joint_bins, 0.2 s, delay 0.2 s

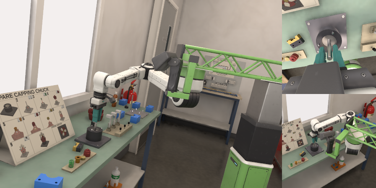R joints 65 100 -96 127 94 -80 81, 767 -84 128, 0 -1 -100, -35 -94 1, 22. Torso joints 400. Base. Camera 626 1175 564, -6 -98 -20, -98 3 17

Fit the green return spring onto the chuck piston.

126 135 139 127 140 123 129 88 128 128 128 128
